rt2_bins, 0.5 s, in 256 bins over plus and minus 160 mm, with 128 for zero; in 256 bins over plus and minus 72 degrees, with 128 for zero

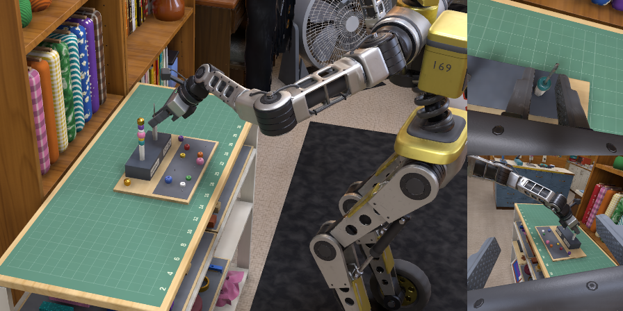R 325 -109 1120, 13 99 -9, 91 -8 41, 110. L 597 356 851, 69 17 -71, 24 -97 0, 25. Camera -361 1791 1864, 38 -75 -55, -88 -47 4

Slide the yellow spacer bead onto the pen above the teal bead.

0 128 128 128 128 128 128 0 80 125 117 129 124 106 206
